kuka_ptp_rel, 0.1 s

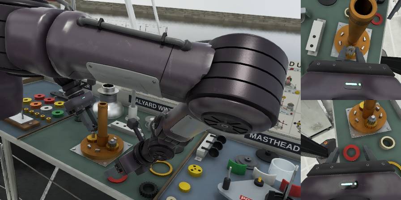R joints 83 84 -126 117 -27 19 -146, 338 -210 38, 9 70 -71, 99 -12 0, 75. L joints 84 37 -108 108 -37 -3 -107, 433 -22 78, 7 -56 -83, -99 -13 0, 28. Torso joints 805. Base. Camera -148 -561 501, 82 44 -37, 50 -86 8

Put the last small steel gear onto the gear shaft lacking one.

R: PTP_REL {A1 -0.05, A2 -0.06, A3 -0.03, A4 -0.06, A5 0.08, A6 0.01, A7 -0.01}
L: PTP_REL {A1 0.15, A2 -0.40, A3 -0.61, A4 -0.25, A5 0.38, A6 -0.19, A7 0.05}
L: GRIP(17.2)
